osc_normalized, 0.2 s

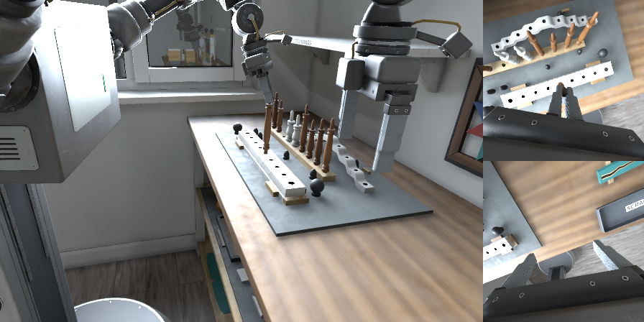R 577 -247 1035, 0 0 -100, 0 -100 0, 110. L 527 223 993, 32 -12 -94, -33 -94 0, 8. Base. Camera 372 -642 1187, 9 91 -41, 100 -8 3

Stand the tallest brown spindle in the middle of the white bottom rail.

[0.000, 0.000, 0.000, 0.000, 0.000, 0.000, -1.00, 0.000, 0.000, -0.069, 0.000, 0.000, 0.000, 0.99, 0.000, 0.000, 0.000]
